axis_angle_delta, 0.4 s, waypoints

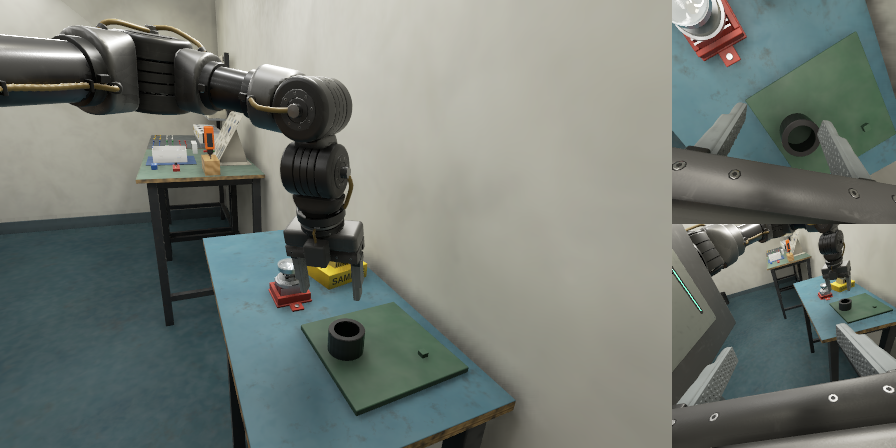R 331 -69 306, -15 96 -22, 99 15 -2, 110. L 498 523 97, 17 17 -97, 87 -49 7, 80. Camera 385 27 391, 22 92 -34, 98 -21 5

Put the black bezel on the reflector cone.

right position: 0.0 0.0 0.0
left position: 1.9 -4.5 -1.9; rotation: -0.65 0.56 0.52 16.4
